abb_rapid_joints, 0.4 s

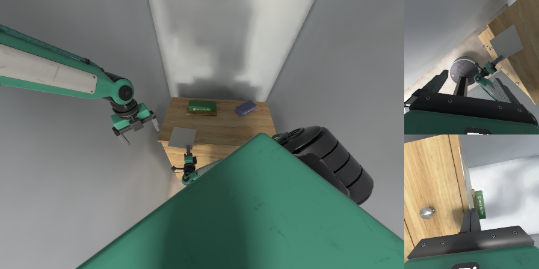R joints 20 29 -79 85 -59 -96 27, 517 -242 1, 86 -52 0, 0 0 100, 0. L joints 134 -7 -138 102 142 -44 64, 499 -46 317, 0 0 -100, 0 -100 0, 110. Torso joints 913. Camera 114 -46 744, 47 -35 -81, -60 -80 0
T_ROB_R: MoveAbsJ [19.7,28.5,-78.8,84.8,-59.2,-96.3,26.6], vmax, fine, tool0;
T_ROB_R: g_MoveTo 0.3;
T_ROB_L: MoveAbsJ [133.5,-6.8,-138.4,101.8,142.3,-43.6,64.3], vmax, fine, tool0;
T_ROB_L: g_MoveTo 110.0;
Set_torso [912.6];

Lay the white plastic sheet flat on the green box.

T_ROB_R: MoveAbsJ [21.0,31.0,-79.1,91.5,-58.1,-98.3,22.5], vmax, fine, tool0;
T_ROB_R: g_MoveTo 0.0;
T_ROB_L: MoveAbsJ [133.5,-6.9,-138.5,101.8,142.3,-43.5,64.4], vmax, fine, tool0;
